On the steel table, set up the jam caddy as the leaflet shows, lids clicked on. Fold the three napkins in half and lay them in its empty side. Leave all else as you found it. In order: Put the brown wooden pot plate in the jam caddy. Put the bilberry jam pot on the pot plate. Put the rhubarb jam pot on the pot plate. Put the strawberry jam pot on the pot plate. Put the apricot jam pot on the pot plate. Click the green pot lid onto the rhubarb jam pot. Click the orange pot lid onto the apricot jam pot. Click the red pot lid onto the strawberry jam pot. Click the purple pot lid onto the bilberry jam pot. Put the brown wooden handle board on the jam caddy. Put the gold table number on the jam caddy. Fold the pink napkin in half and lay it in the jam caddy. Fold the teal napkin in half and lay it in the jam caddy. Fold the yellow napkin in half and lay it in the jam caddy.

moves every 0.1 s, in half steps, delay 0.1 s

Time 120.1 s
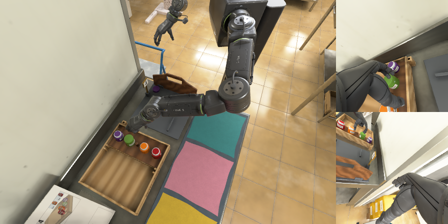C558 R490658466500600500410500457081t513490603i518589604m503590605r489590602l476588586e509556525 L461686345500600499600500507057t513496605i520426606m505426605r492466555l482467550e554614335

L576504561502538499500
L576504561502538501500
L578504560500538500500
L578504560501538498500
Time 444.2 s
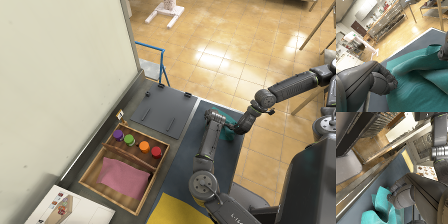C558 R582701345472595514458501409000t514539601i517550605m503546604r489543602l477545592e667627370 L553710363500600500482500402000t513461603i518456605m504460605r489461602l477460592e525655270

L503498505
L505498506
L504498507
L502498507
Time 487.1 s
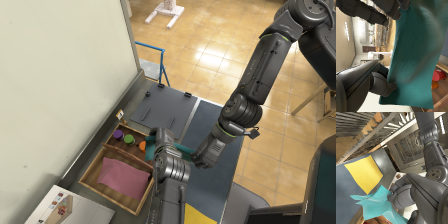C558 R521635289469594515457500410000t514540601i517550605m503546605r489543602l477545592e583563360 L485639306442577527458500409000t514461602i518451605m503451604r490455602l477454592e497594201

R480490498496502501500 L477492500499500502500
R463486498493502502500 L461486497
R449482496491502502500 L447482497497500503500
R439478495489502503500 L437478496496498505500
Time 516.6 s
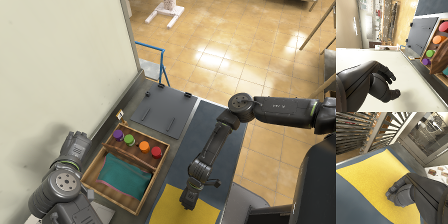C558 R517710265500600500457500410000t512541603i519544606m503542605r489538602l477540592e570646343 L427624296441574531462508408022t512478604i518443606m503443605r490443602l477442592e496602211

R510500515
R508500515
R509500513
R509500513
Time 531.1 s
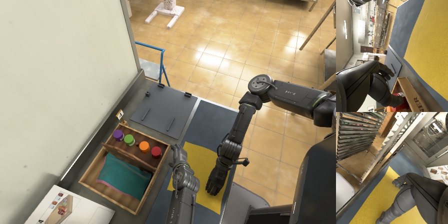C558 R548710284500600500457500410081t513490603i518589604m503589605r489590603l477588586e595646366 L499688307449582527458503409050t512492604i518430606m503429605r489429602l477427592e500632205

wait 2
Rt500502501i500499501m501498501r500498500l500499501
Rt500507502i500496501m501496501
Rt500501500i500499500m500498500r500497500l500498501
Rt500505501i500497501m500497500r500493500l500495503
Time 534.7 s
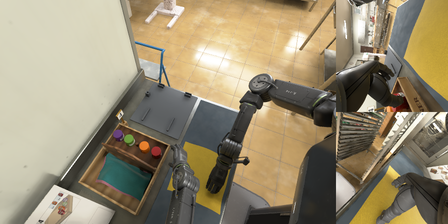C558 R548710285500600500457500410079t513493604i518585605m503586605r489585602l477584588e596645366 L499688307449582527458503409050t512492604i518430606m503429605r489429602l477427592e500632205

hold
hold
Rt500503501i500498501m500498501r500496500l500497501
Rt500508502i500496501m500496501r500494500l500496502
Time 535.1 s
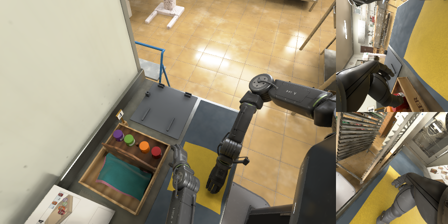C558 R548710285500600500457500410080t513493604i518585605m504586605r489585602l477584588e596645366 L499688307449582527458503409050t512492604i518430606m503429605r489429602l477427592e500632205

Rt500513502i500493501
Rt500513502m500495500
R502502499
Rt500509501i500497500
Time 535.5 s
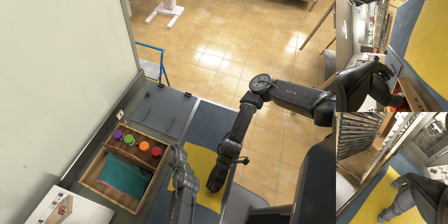C558 R548710285500600500457500410069t513499606i518580606m504583605r489579602l477580590e596645366 L499688307449582527458503409050t512492604i518430606m503429605r489429602l477427592e500632205

Ri500497500m500498500r500499500l500499500
Rt500508500i500497500r500498500
Rt500508500i500497500m500498500l500499501
Rt500508500r500498500
Rt501508500i500497500m500497500r500498500l500498501
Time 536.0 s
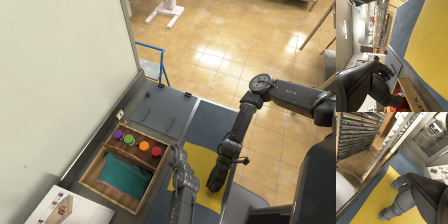C558 R548710285500600500457500410062t512504606i518577606m504579605r489577602l477578590e596645366 L499688307449582527458503409050t512492604i518430606m503429605r489429602l477427592e500632205

Ri500496500r500498500
Rt501508500m500497500r500498500l500498501
Ri500496500r500498500l500498501
Rt500508500m500497500r500497500l500497501
Rt500508499i500497500
Rt501508499i500497500m500498500r500498500
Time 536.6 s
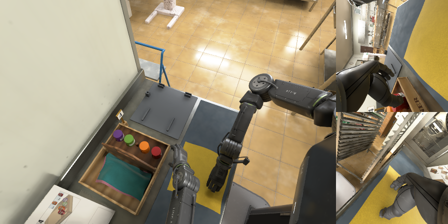C558 R548710285500600500457500410056t512506605i518574606m504576605r489573602l477574592e596645366 L499688307449582527458503409050t512492604i518430606m503429605r489429602l477427592e500632205

Rt501509499i500496500m500497500r500498500l500498500
Rt501506500i500496500m500497500r500497500l500499500
R502504501t500502500i500498500r500499500
R504506501t500496500i500501500m499500500r500502500l500502500
Rt500493500i500503500m500501500r500504500l500504499
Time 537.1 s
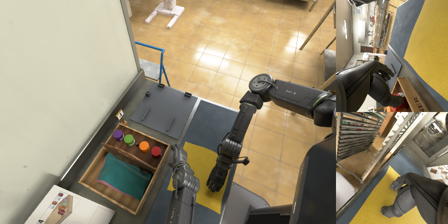C558 R548710285500600500457500410049t513511605i518572606m504573605r489571602l477573592e596645366 L499688307449582527458503409050t512492604i518430606m503429605r489429602l477427592e500632205

Rt500494500i500501500m500499500r500502500l500502500 L500500500
Rt500493500m500499500
Rt500492499
Rt500491499
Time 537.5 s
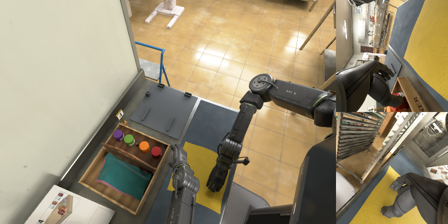C558 R548710285500600500457500410050t513510605i517572606m504573605r489574602l477575592e596645366 L499689307449582527458503409050t512492604i518430606m503429605r489429602l477427592e500632205

Rt500493499i500500499m500497500r500498500l500498500
Rt500502500m500499500
Rt501519500i500492500m500495500r500495500l500495500
Rt502532496i500486500m500492500
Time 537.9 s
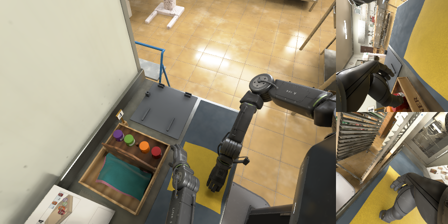C558 R548710285500600499457499410057t512503604i517572605m504574605r489572602l477573592e596645366 L499689307449582527458503409050t512492604i518430606m503429605r489429602l477427592e500632205

Rt503537492i500483498m500489499r500496500l500497500
Rt502528493i500487498m500491499r500495500l500496500
Rt499484502i500502500m500500501r500499500l500499500
Rt498473506i500507501m500505501r500502500l500502500
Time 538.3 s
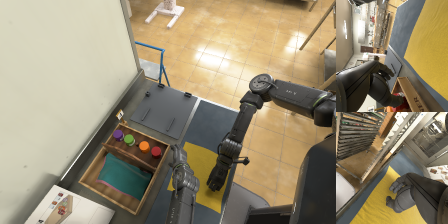C558 R548710285500600500457500410013t515537598i518562604m504564604r490566602l477568592e596645366 L499689307449582527458503409050t512492604i518430606m503429605r489429602l477427592e500632205

Ri500510501m500506501r500504500l500504500 L504498501
Ri500511501m500506501
Rt500489501i500510501m500505501
Rt500488500i500509500
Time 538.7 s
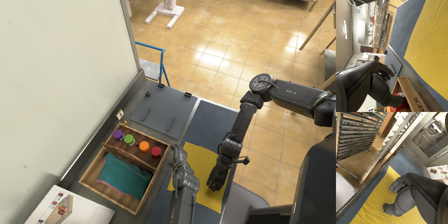C558 R549710285500600500457500410038t513516604i517567605m503568605r489570602l476572592e596645366 L499688307449582527458503409050t512492604i518430606m503429605r489429602l477427592e500632205

Rt500488500i500509500m500504500
Rt500490500
hold
Rt500497500i501507499
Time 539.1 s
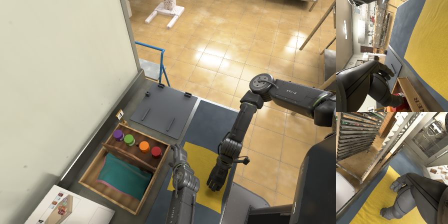C558 R549710286500600499457499410052t513505604i517570606m503571605r489570602l476572592e596645367 L499688307449582527458503409050t512492604i518430606m503429605r489429602l477427592e500632205

Rt500510500i500498500m500498500r500496500l500496500
Rt501524497i500489499m500494499r500495500l500495500
Rt502536492i499480498m500491499
Rt503535491i500480497m500491498
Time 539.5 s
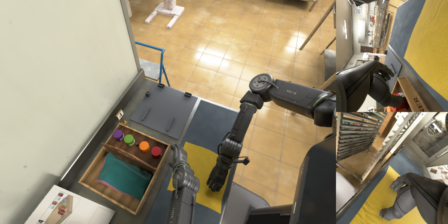C558 R549710285500600500457500410042t512513604i517568605m504568605r490566602l477567592e596645366 L499688307449582527458503409050t512492604i518430606m503429605r489429602l477427592e500632205

Rt502521493i500482497m500490499r500494500l500494500
Rt501506498i500488497m500494499
Rt499490505i500500501m500500501r500498500l500498500
Rt498476508i500511502m500507502r500504500l500505500
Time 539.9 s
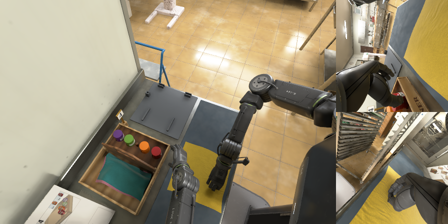C558 R548710285500600500457500410001t515541597i517552603m504558603r490560602l476562592e596646366 L499688307449582527458503409050t512492604i518430606m503429605r489429602l477427592e500632205

Rt498473506i500514502m500508502r500506500l500506500
Rt499481503i500516502m500508502
Rt499485501i500514501m500507501
Rt499487501i501512501m500506501
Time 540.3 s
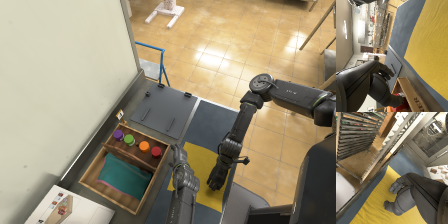C558 R549710286500600500457500410031t513519603i517562604m504564605r489566602l476568592e596645366 L499688307449582527458503409050t512492604i518430606m503429605r489429602l477427592e500632205

Rt499489501i501510501m500506501
Rt499490501i501509501
hold
hold
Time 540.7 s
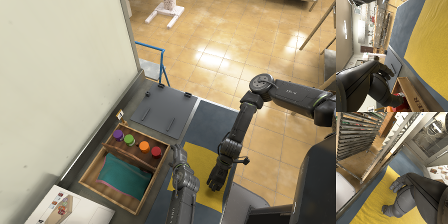C558 R548710285500600500457500410042t513513604i518567605m504568605r489566602l476568592e596645366 L499688307449582527458503409050t512492604i518430606m503429605r489429602l477427592e500632205

Rt500492500i500505500m500501501
Rt500498500i500503500r500499500l501499500
Rt501510499i500495500m500497500r500497500l501497500
R502506501t502523496i500489499m500494499
Rt503533491i499483497m500491498l500498500
Rt502525492i499483497m500491498r500497500l500497500
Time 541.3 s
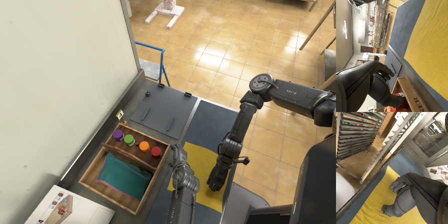C558 R548710285500600499457499410029t514525603i518567606m504565605r490564602l477565592e596645366 L499688307449582527458503409050t512492604i518430606m503429605r489429602l477427592e500632205

Rt498483503i500499500m500502501r500502500l500502500
Rt498473507i500506501m500506502r500504500l500504500
Ri501509501m500506501
Ri501509501
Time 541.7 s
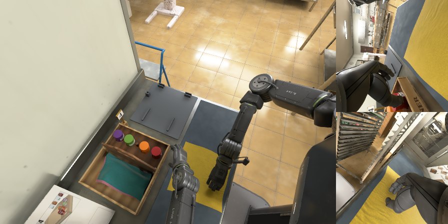C558 R548710285500600499457500410025t513524603i517560605m504562605r489565602l477566592e596645366 L499688307449582527458503409050t512492604i518430606m503429605r489429602l477427592e500632205

Rt500488501i501508501m500504501
Rt500487501
Rt499486500i500507500m500501500
Rt499488500
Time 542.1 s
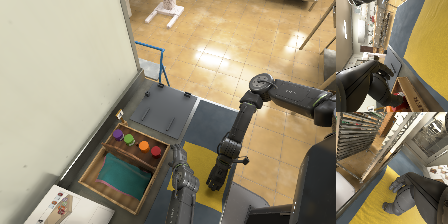C558 R548710285500600500457500410035t513517604i518565605m504566605r489567602l477568592e596645366 L499688307449582527458503409050t512492604i518430606m503429605r489429602l477427592e500632205

Rt499489500i500506500
hold
R504500501
R503494503t500496500i500502500m500499500r500498500l500499500
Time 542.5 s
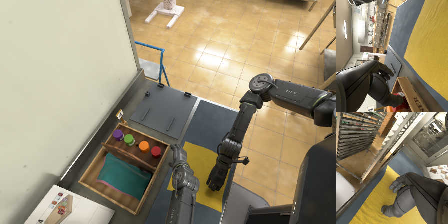C558 R548710285500600500457500410043t512512604i518567605m504566605r489567602l477568592e596645366 L499688307449582527458503409050t512492604i518430606m503429605r489429602l477427592e500632205

R505492506t500503500i500499500r500495500l500495500
R506492508t502522497i500489499m500496499
R506494508t503534491i499482497m500492498
Rt500501500i500498500m500498500r500500499l500501500
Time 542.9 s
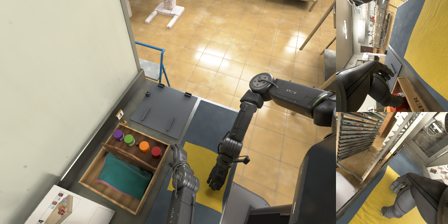C558 R549709287500600500457500410031t513519604i518563605m504564604r490563603l477564592e597644367 L499688307449582527458503409050t512492604i518430606m503429605r489429602l477427592e500632205

Rt499490502i500503501m500500501r500501500l500501500
R502500499t499485504i501505501m500501501r500499500l500499500
Rm500499501r500499500l500499500
R502500499i500499500
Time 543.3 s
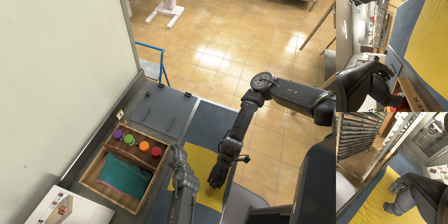C558 R549709287500600500457500410031t513517604i518561605m504562605r490562602l477564592e597644368 L499688307449582527458503409050t512492604i518430606m503429605r489429602l477427592e500632205

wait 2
R502502499
R502506499
R502510499
R502510499
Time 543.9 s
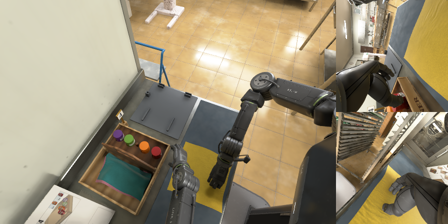C558 R549709287500600500457500410031t513517604i518561605m504561605r490562602l477564592e598645367 L499688307449582527458503409050t512492604i518430606m503429605r489429602l477427592e500632205

hold
R502506501t500501500
Rm500501500
Ri500501500
hold
Rt500502501i500501501
Rt500502500r500498500l500498500
Rt500511498i500495499m500497499r500494500l500494500
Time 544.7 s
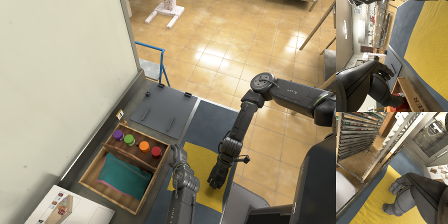C558 R549710287500600500457500410031t513517605i518561605m503561605r490561602l477563592e597645367 L499688307449582527458503409050t512492604i518430606m503429605r489429602l477427592e500632205

Rt502522494i500489497m500493498r500494500l500493500
Rt503532488i500483495m500490497
Rt503523491r500497500l500497500
Rt498483505i500505502m500504502r500504500l500504500
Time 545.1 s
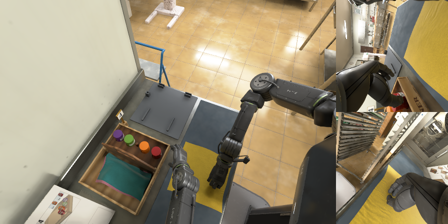C558 R549710287500600500457500410000t515544596i518550603m503552602r490555602l477556592e598645367 L499689307449582527458503409050t512492604i518430606m503429605r489429602l477427592e500632205

Rt498476508i500511503l500505500
Rt498480506i500511503m500505502r500503500l500503500
Rt499491502i500511503m500503502
Rt500492502i500510503
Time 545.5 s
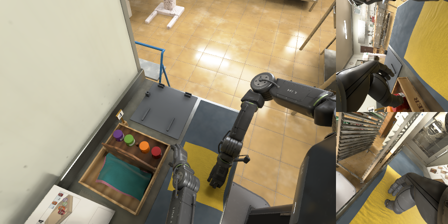C558 R549710287500600500457500410017t513525603i518554604m503557604r490559602l477560592e598645367 L499688307449582527458503409050t512492604i518430606m503429605r489429602l477427592e500632205

Ri500510502m500502501
Rt500497501i500505501m500500501r500498500l500498500
Ri500505501
hold
Rm500499500
Rt500504500i500499500m500498500r500496500l500496500
Rt502519494i500491497m500495498r500494500l500494500
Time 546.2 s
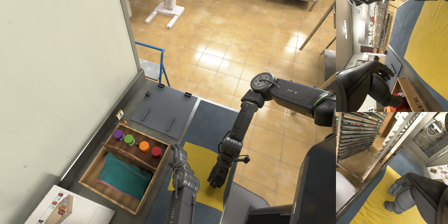C558 R549710287500600500457500410020t513523604i517555605m503556605r490557602l476558592e598645367 L499688307449582527458503409050t512492604i518430606m503429605r489429602l477427592e500632205

Rt503531486i500484494m500491496r500494500
Rt504534483i499483493m500490496r500496500l501496500
Rt499488504i500507503m500502502r500503500l501503500
Ri500509503
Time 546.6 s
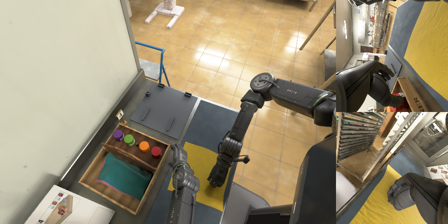C558 R549710287500600500457500410000t512543597i517547602m503548602r490550602l477552592e598645367 L499688307449582527458503409050t512492604i518430606m503429605r489429602l477427592e500632205

Rt500487506i501507503m500504503r500499500l500500499
Rt500493502m500504502r500499500l500500499
Rt500493502i501505502r500499500
Rt500492502m500504502r500501500l500501500
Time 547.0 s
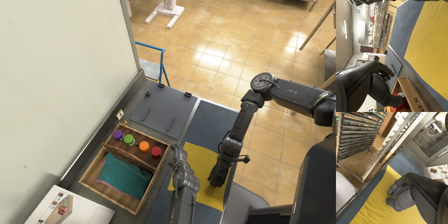C558 R549710287500600500457500410006t513531603i518549604m504551604r490552602l477554591e598645367 L499688307449582527458503409050t512492604i518430606m503429605r489429602l477427592e500632205

Rt500492502i500506502
Rt500491502i500507502m500504502
Rt500491502i500507502
Rt500491502i500507502m500505502
Rt499491502i500508502
Rt499491502m499505502
Rt500495501i500504501m500502501r500498500l500498500
Rt501509497i500496499m500497499r500494500l500493500
Rt502521492i500489496m500494498
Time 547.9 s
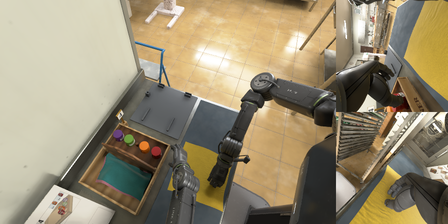C558 R549710287500600500457500410011t513528604i517551605m503552605r489551602l477552591e598645367 L499688307449582527458503409050t512492604i518430606m503429605r489429602l477427592e500632205

Rt504528487i499485494m500492497
Rt503521489r500498500
Rt499486505i500503501m500504501r500504500l500505500
Rt499486506i501502501m500503502r500502500l500503500
